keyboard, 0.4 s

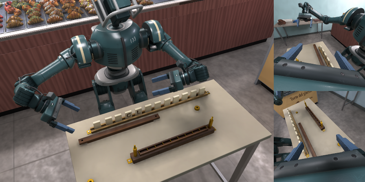R -284 709 611, 76 65 -1, 2 -4 -100, 110. L 59 673 765, -96 29 -3, 3 21 98, 110. Base. Camera 1834, -2 67 74, 100 3 0

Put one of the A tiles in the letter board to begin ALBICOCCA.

R> a29 f39 s24 i1 q1 j4
